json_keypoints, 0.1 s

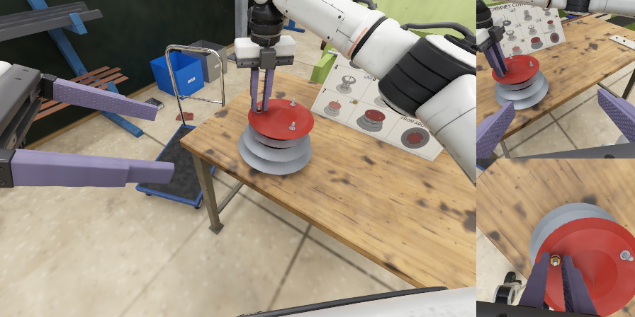R 600 -129 160, 0 -1 -100, -1 -100 1, 20. L 349 78 298, 21 -83 -52, -95 -29 8, 128. Base. Camera 147 -10 475, 64 -8 -76, -13 -99 0
{"right": {"points": [600.1, -128.4, 279.6, 600.0, -109.4, 159.5, 599.5, -149.4, 159.8]}, "left": {"points": [324.0, 177.7, 360.6, 278.0, 57.2, 303.7, 419.3, 99.6, 292.0]}, "base": [0.0, 0.0, 0.000]}

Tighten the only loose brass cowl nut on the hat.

{"right": {"points": [600.2, -128.3, 278.1, 600.0, -109.3, 157.9, 599.5, -149.4, 158.2]}, "base": [-0.1, 0.1, 0.000]}
